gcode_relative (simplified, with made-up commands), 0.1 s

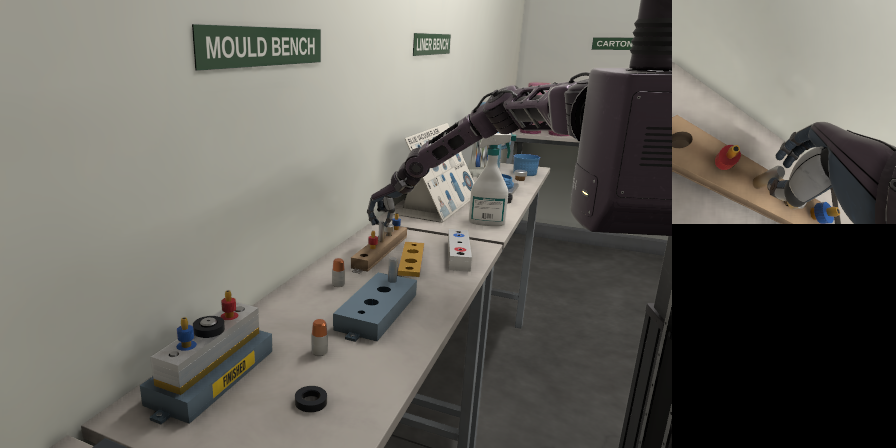R 461 -584 87, 0 0 -100, 89 -46 0, 22, tips 13 24 103, 20 59 105, 5 58 104, -8 34 55, -18 33 49. Base. Camera 365 852 559, 14 -94 -32, -99 -15 0

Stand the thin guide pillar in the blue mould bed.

G91 G1 X-0.3 Y-0.3 Z-2.3 A0.0 B0.0 C0.0 S27.6
